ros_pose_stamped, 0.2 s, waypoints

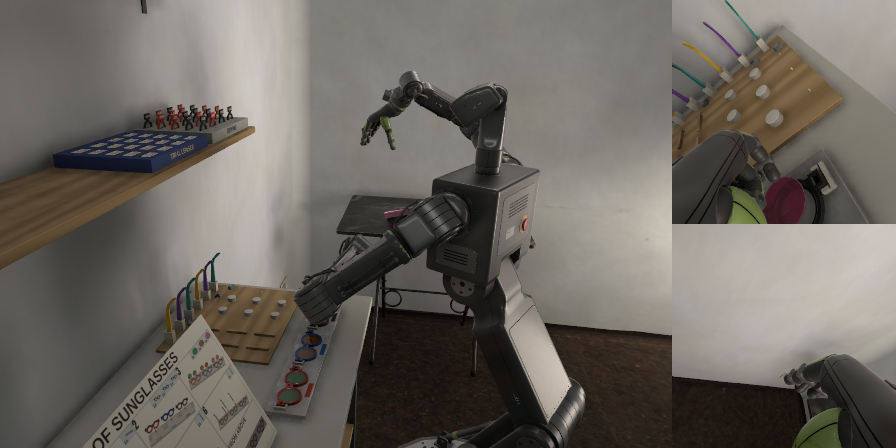R 481 -179 452, 0 0 -100, 100 0 0, 96, tips 15 -12 123, 21 106 124, 4 106 125, -13 107 122, -28 104 102. L 406 178 32, 0 0 -100, -87 -49 0, 24, tips 16 -20 106, 16 -74 107, 7 -44 64, -10 -42 57, -22 -41 52. Base. Camera -480 1206 782, 60 -73 -34, -77 -64 1
right_pose: {position: {x: 0.4811, y: -0.1788, z: 0.4522}, orientation: {x: -0.707, y: -0.707, z: 0.001, w: 0.001}}
right_gripper: {position: 0.0960}
right_thumb: {thumb_x: 0.0149, thumb_y: -0.0120, thumb_z: 0.1231}
right_index: {index_x: 0.0211, index_y: 0.1056, index_z: 0.1242}
right_middle: {middle_x: 0.0039, middle_y: 0.1063, middle_z: 0.1253}
right_ring: {ring_x: -0.0125, ring_y: 0.1067, ring_z: 0.1216}
right_little: {little_x: -0.0282, little_y: 0.1043, little_z: 0.1022}
left_pose: {position: {x: 0.4058, y: 0.1783, z: 0.0323}, orientation: {x: -0.864, y: 0.503, z: 0.001, w: 0.001}}
left_gripper: {position: 0.0245}
left_thumb: {thumb_x: 0.0162, thumb_y: -0.0197, thumb_z: 0.1064}
left_index: {index_x: 0.0164, index_y: -0.0742, index_z: 0.1074}
left_middle: {middle_x: 0.0067, middle_y: -0.0441, middle_z: 0.0642}
left_ring: {ring_x: -0.0103, ring_y: -0.0423, ring_z: 0.0572}
left_little: {little_x: -0.0216, little_y: -0.0411, little_z: 0.0518}
base: {forward: 0.0000, left: 0.0000, turn_left: 0.000}

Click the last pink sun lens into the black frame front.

right_pose: {position: {x: 0.4808, y: -0.1789, z: 0.4524}, orientation: {x: -0.707, y: -0.707, z: 0.001, w: 0.001}}
left_pose: {position: {x: 0.4049, y: 0.1779, z: 0.0254}, orientation: {x: -0.864, y: 0.503, z: -0.015, w: -0.007}}
left_gripper: {position: 0.0096}
left_thumb: {thumb_x: 0.0164, thumb_y: -0.0228, thumb_z: 0.1057}
left_index: {index_x: 0.0163, index_y: -0.0709, index_z: 0.1065}
left_middle: {middle_x: 0.0066, middle_y: -0.0441, middle_z: 0.0641}
left_ring: {ring_x: -0.0105, ring_y: -0.0426, ring_z: 0.0571}
left_little: {little_x: -0.0208, little_y: -0.0402, little_z: 0.0523}
